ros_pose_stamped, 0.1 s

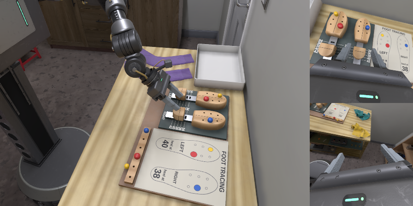R 215 -590 1176, 80 13 -58, 39 -85 34, 110. L 767 55 937, 73 8 -68, 12 -99 0, 60. Base. Camera 931 -567 1558, -27 66 -70, 93 35 -3
right_pose: {position: {x: 0.2152, y: -0.5903, z: 1.1764}, orientation: {x: 0.850, y: 0.263, z: 0.453, w: 0.061}}
right_gripper: {position: 0.1100}
left_pose: {position: {x: 0.7675, y: 0.0550, z: 0.9365}, orientation: {x: -0.915, y: -0.054, z: -0.399, w: 0.022}}
left_gripper: {position: 0.0603}
base: {forward: 0.0000, left: 0.0000, turn_left: 0.000}

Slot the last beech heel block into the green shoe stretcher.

right_pose: {position: {x: 0.2147, y: -0.5900, z: 1.1767}, orientation: {x: 0.850, y: 0.263, z: 0.453, w: 0.062}}
left_pose: {position: {x: 0.7370, y: 0.0525, z: 0.9757}, orientation: {x: -0.915, y: -0.054, z: -0.399, w: 0.022}}
left_gripper: {position: 0.0982}
base: {forward: 0.0001, left: 0.0000, turn_left: 0.000}
